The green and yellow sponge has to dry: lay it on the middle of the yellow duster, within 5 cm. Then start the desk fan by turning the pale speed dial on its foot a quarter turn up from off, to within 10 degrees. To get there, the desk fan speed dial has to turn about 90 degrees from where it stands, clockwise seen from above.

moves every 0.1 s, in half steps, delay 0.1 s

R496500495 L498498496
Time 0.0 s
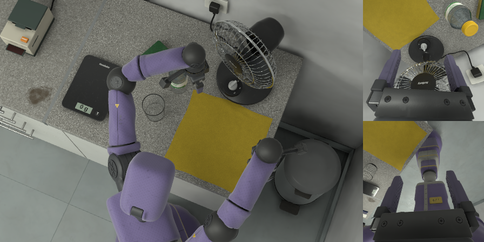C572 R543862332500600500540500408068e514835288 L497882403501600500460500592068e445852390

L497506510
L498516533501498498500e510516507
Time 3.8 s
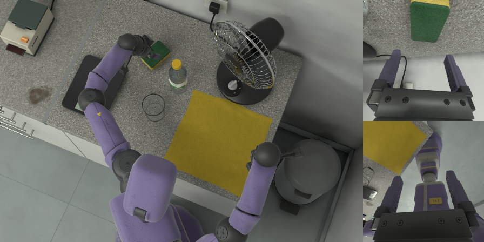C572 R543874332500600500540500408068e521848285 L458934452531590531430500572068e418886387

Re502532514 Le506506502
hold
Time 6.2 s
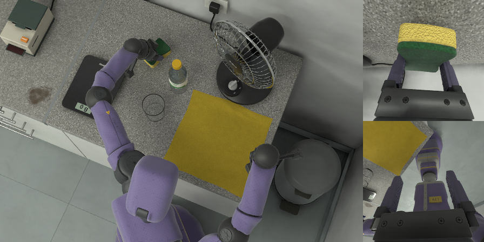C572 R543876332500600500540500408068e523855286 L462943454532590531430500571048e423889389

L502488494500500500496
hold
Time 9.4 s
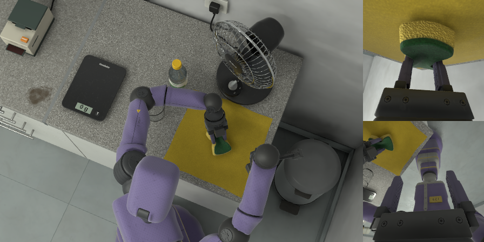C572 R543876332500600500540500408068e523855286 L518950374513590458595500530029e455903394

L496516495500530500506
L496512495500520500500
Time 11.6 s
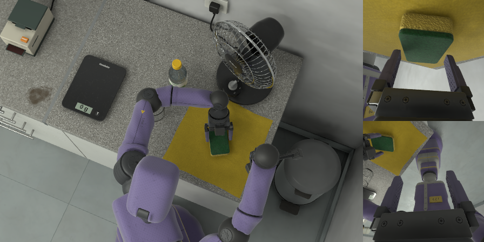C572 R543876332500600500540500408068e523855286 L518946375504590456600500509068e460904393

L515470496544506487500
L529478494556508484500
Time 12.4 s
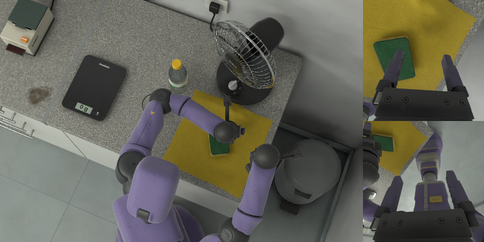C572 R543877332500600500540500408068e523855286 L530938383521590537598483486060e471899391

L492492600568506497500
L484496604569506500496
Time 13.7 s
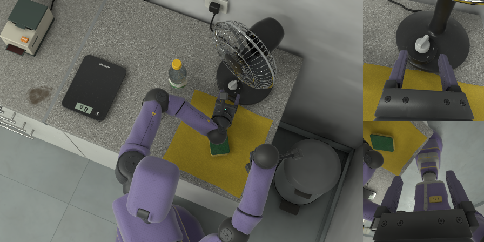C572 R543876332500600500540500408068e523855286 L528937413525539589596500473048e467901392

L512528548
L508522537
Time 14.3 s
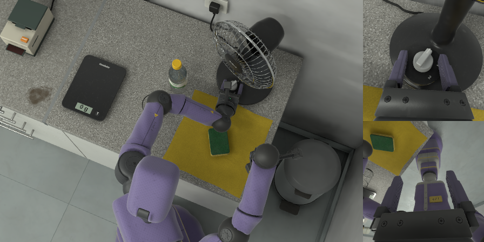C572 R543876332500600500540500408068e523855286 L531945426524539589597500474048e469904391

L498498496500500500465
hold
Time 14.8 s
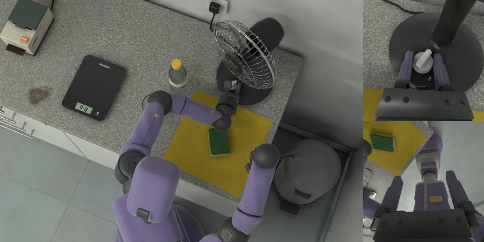C572 R543876332500600500540500408068e523855286 L531945426524539589597500474030e469904391

L500496497500530500500
L501498496500538500500
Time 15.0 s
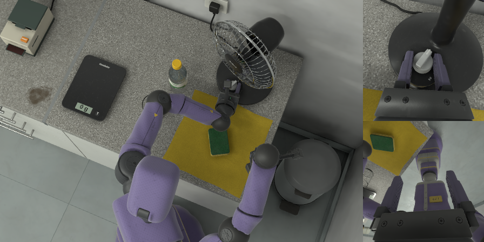C572 R543876332500600500540500408068e523855286 L531945426528539588595500470030e467904392

L501498496500542500500
L501498496500544500500
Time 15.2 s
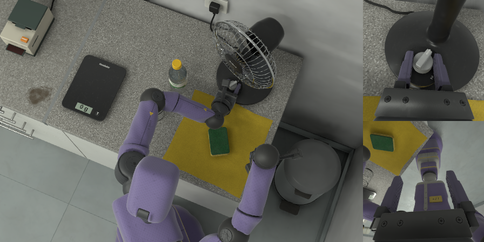C572 R543876332500600500540500408068e523855286 L531945426540539583590500456030e462903393

L501498496500544500500
L501498496500544500500
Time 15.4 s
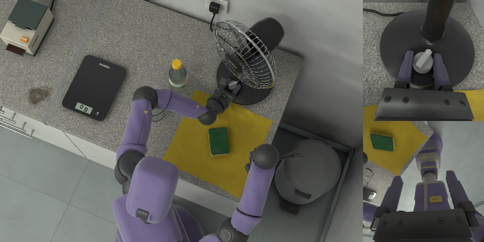C572 R543876332500600500540500408068e523855286 L532945426554539574581501441030e456901394

L500496497498542499500
L500496497498538499500
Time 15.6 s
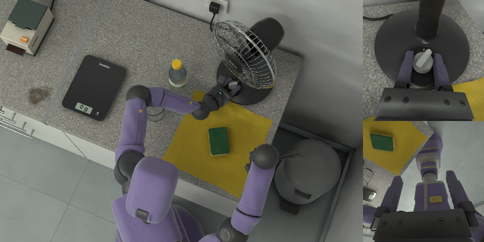C572 R543876332500600500540500408068e523855286 L532945425566539564569501428030e451900395

L500498497500534500500
L498498499500520500500
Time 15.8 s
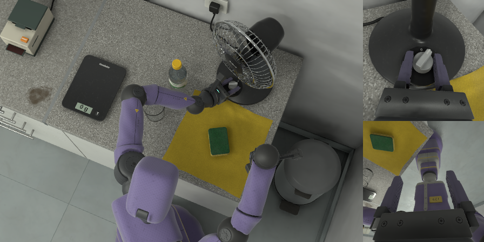C572 R543877332500600500540500408068e523855286 L532945425575539553557501418030e448899395

L498498499
hold
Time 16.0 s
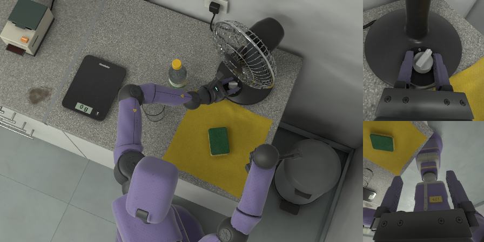C572 R543877332500600500540500408068e523855286 L532945425580539546550501413030e446899395

hold
hold
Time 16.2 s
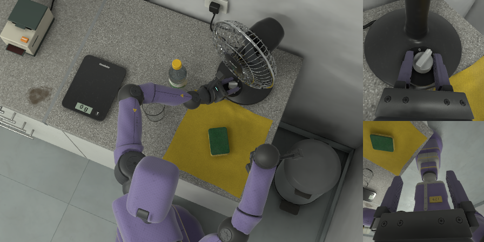C572 R543877332500600500540500408068e523855286 L532945425580539546550501413030e446899395

hold
hold
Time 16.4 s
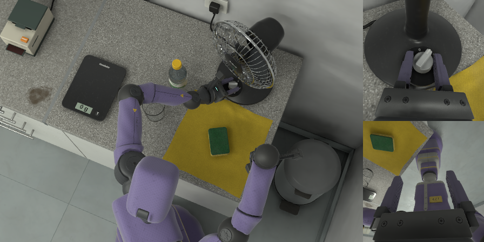C572 R543877332500600500540500408068e523855286 L532945425580539546550501413030e446899395

hold
L498498499500500500516
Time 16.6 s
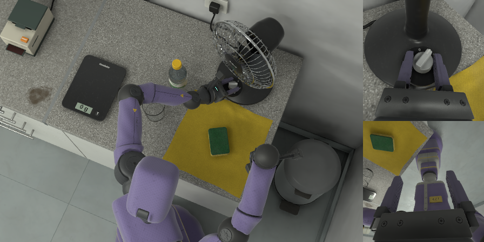C572 R543877332500600500540500408068e523855286 L532945425580539546550501413030e446899395

hold
hold
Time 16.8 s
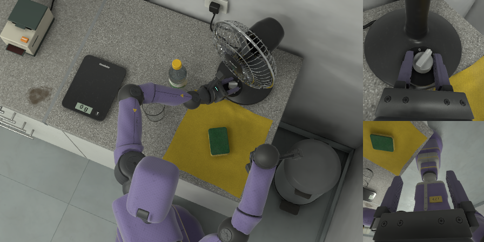C572 R543877332500600500540500408068e523855286 L532945425580539546549501413030e446899395

hold
hold
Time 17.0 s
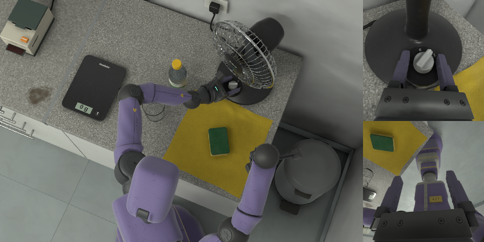C572 R543877332500600500540500408068e523855286 L532945425580539546550501413046e446899395

L498496496
L497496498501492498500
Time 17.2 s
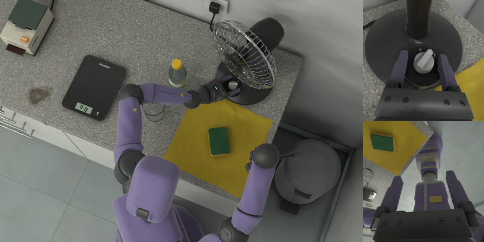C572 R543877332500600500540500408068e523855286 L532945425580539546550501413046e446899395

L497496500500474497500
L497496500498460499500
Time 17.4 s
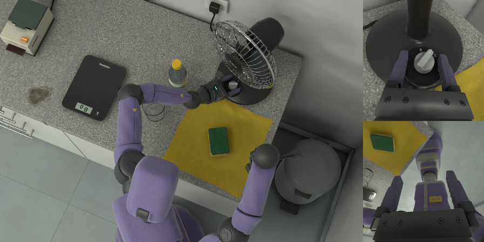C572 R543876332500600500540500408068e523855286 L532945425579539548552501414046e446899395

L496496499500450500500
L496498499500444500500e562510496
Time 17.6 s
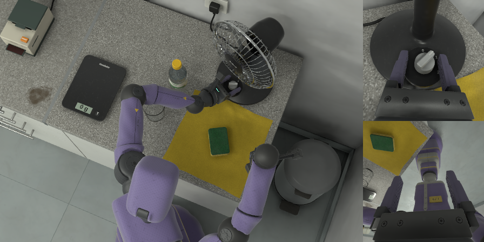C572 R543876332500600500540500408068e523855286 L532945426571539559564500423046e449900395

L496498499500444500500
L496496499502444501500
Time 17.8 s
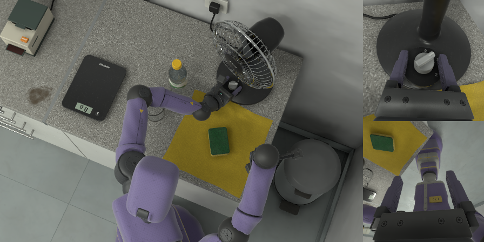C572 R543876332500600500540500408068e523855286 L532945426557539572579499438046e455901395

L494498498500448500500
L495498496500460500460
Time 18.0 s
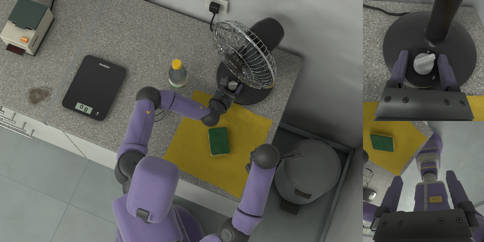C572 R543877332500600500540500408068e523855286 L531945426540539583590500456046e462902393

L497498498500480500460
L497498498500494500460
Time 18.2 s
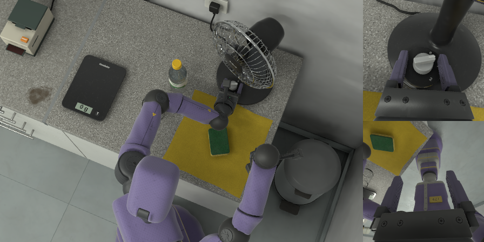C572 R543877332500600500540500408068e523855286 L531945426527539588596499471044e467904392

L497496498502500501490
L497496498502506501490
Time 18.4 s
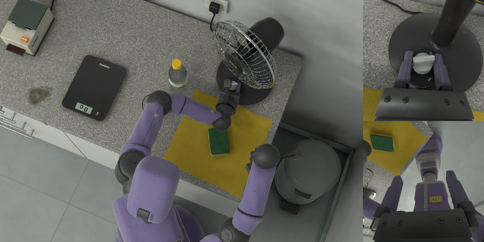C572 R543877332500600500540500408068e523855286 L531945426524539589596499474031e468904391

L500496497500520500490
L500498497500532500500
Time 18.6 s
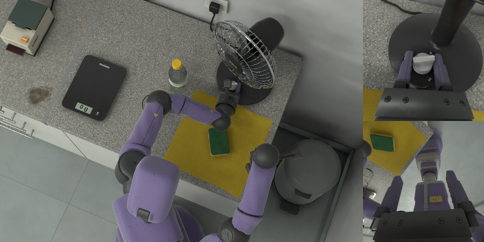C572 R543877332500600500540500408068e523855286 L531945426526539588596500472031e467904391

L500498497500540500500
L500498497500542500500
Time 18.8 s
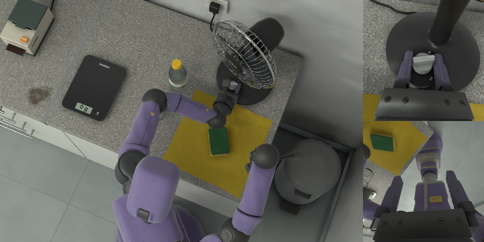C572 R543876332500600500540500408068e523855286 L531945426537539584592500460031e463903393

L498498496500544500500
L500498497501544498500
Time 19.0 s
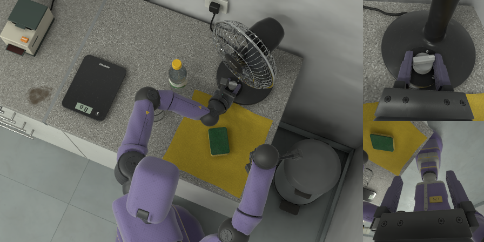C572 R543876332500600500540500408068e523855286 L532945426550539577584500446031e458902394

L500498497501544498500
L500498497500542500500
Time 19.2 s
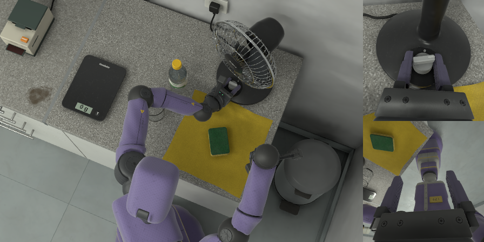C572 R543876332500600500540500408068e523855286 L532945426563539568573500432031e453901395

L500496497500538500500
L497498498500530500500
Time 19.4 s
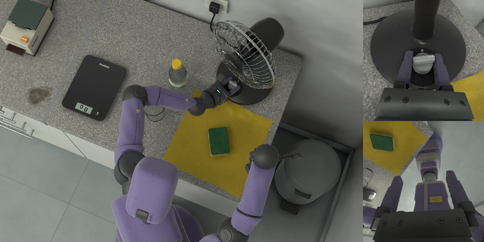C572 R543877332500600500540500408068e523855286 L532945425573539556561500421031e449900395

L497498498500516500500
hold
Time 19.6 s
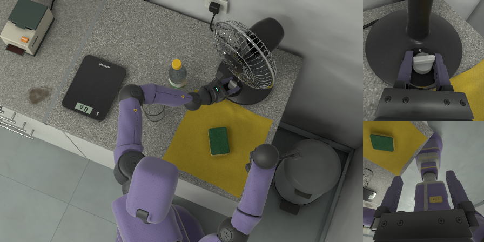C572 R543877332500600500540500408068e523855286 L533945425579539547551500414031e446899395

hold
hold
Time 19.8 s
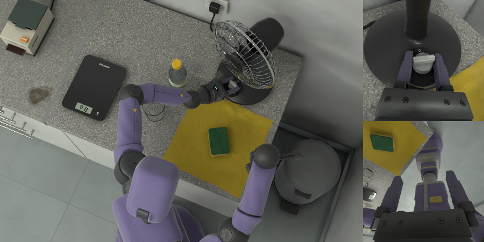C572 R543877332500600500540500408068e523855286 L533945425580539545549500413031e446899395

L496498499500500500516
hold
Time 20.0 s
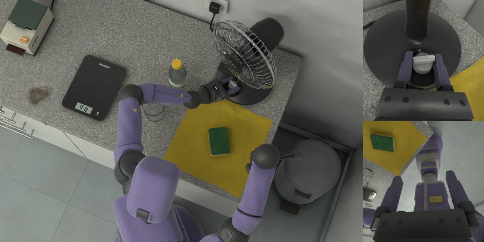C572 R543877332500600500540500408068e523855286 L533945425580539545549500413031e446899395

hold
hold
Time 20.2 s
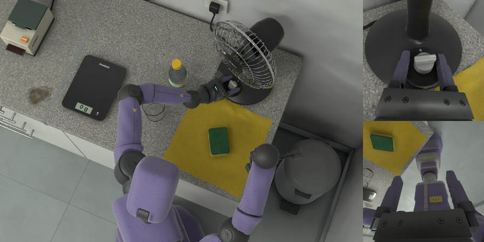C572 R543877333500600500540500408068e523855286 L532945426580539546550500413047e445899395

L501496496500500500521
L490488490
